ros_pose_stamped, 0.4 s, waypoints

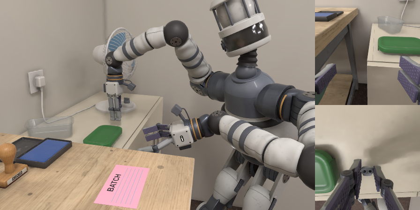R 397 -362 44, -2 5 -100, -76 -65 -2, 22. L 455 -45 67, 72 -60 -35, -64 -77 0, 107. Camera 792 513 387, -54 -79 -29, -83 55 4
right_pose: {position: {x: 0.3970, y: -0.3616, z: 0.0443}, orientation: {x: -0.908, y: 0.418, z: 0.021, w: 0.018}}
right_gripper: {position: 0.0223}
left_pose: {position: {x: 0.4551, y: -0.0454, z: 0.0668}, orientation: {x: 0.773, y: -0.279, z: 0.536, w: 0.193}}
left_gripper: {position: 0.1070}

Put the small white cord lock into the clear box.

right_pose: {position: {x: 0.4934, y: -0.3621, z: 0.0873}, orientation: {x: -0.781, y: 0.616, z: -0.073, w: 0.073}}
right_gripper: {position: 0.0166}
left_pose: {position: {x: 0.4551, y: -0.0454, z: 0.0667}, orientation: {x: 0.773, y: -0.279, z: 0.536, w: 0.193}}
